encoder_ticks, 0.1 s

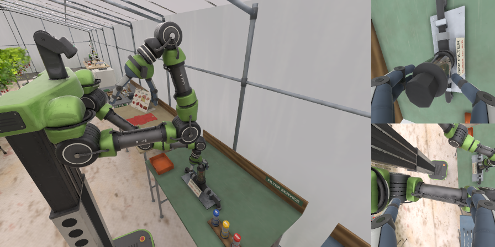R joints 1 80 114 1 111 -15, 286 -207 842, -27 16 -95, 95 19 -23, 126, tips 0 -75 146, 12 74 147, -12 74 147. L joints -21 38 52 6 -109 19, 656 5 179, 34 -1 -94, -94 5 -34, 71, tips 0 45 145, 12 -43 146, -12 -43 147. Torso joints 822. Base. Camera 250 -787 1051, 31 82 -49, 93 -37 -3
2065,2961,3349,2059,3309,1878,126,0,-75,146,12,74,147,-12,74,147,1810,2480,2642,2121,804,2266,71,0,45,145,12,-43,146,-12,-43,147,822,0,0,2048

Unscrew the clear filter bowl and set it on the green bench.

2065,2961,3349,2059,3309,1879,126,0,-75,146,12,74,147,-12,74,147,1814,2483,2636,1953,807,1790,71,0,45,145,12,-43,146,-12,-43,147,822,0,0,2048
